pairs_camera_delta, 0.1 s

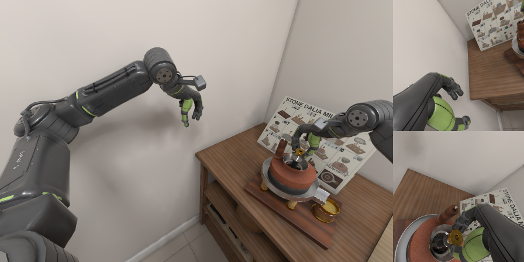R 360 68 557, 0 82 57, -15 -56 81, 26, tips 15 25 124, 24 65 126, 7 67 126, -10 41 59, -22 41 54. L -18 -40 559, -1 81 58, -55 48 -68, 40, tips 15 -19 125, 24 -74 125, 6 -74 125, -10 -40 66, -22 -39 59. Base. Head 28 36. Camera 621, 0 -81 -58

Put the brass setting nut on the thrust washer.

R: position x=+0 y=+1 z=+1 grip=-14 thumb thumb_x=+0 thumb_y=+4 thumb_z=-1 index index_x=-1 index_y=-2 index_z=-1 middle middle_x=+0 middle_y=-4 middle_z=-1 ring ring_x=-1 ring_y=+1 ring_z=-1 little little_x=+1 little_y=-1 little_z=+0 | L: position x=+0 y=+0 z=+0 rotation rx=+0.1 ry=-0.1 rz=+0.1 thumb thumb_x=+0 thumb_y=+0 thumb_z=+0 index index_x=+0 index_y=+0 index_z=+0 middle middle_x=+0 middle_y=+0 middle_z=+0 ring ring_x=+0 ring_y=+0 ring_z=+0 little little_x=+0 little_y=+0 little_z=+0 | base forward=+0 left=+0 turn_left=+0.0
